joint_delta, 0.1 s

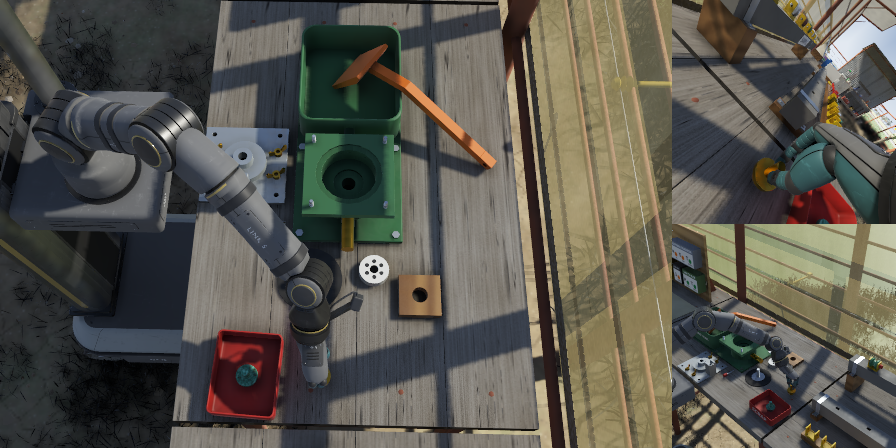R joints 21 52 -19 72 -26 40 77, 495 -380 57, 0 0 -100, 0 -100 0, 1, tips 13 29 105, 13 49 106, 6 37 56. Torso joints 523. Base. Camera 531 -585 1224, -1 39 -92, 100 2 0

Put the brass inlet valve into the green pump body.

R421427482576486529547499t501512496i501488496m500500499 B500500500
